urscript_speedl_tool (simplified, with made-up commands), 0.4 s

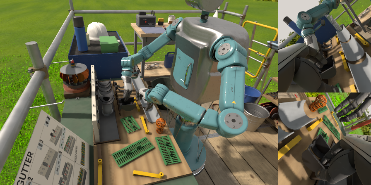R -66 613 825, -26 96 -7, 24 -1 -97, 7, tips 15 31 124, 16 62 125, 6 43 74. L 42 553 702, -12 97 23, 45 26 -85, 63, tips 15 -7 125, 21 -86 125, 4 -86 125. Base. Camera 1456, 2 57 82, 100 -4 0

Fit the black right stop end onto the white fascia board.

right: speedl(in_tool([0.003, 0.000, 0.008, 0.00, 0.00, 0.00]), a=5)
right: rq_move(247)
right: set_thumb([0.001, 0.010, 0.000])
right: set_index([0.001, -0.012, 0.000])
right: set_middle([0.000, 0.000, 0.000])
left: speedl(in_tool([0.000, 0.000, 0.000, 0.00, 0.00, 0.00]), a=5)
left: rq_move(86)
left: set_thumb([0.000, 0.000, 0.000])
left: set_index([0.000, 0.000, 0.000])
left: set_middle([0.000, 0.000, 0.000])
set_base([0.000, 0.000, 0.000])
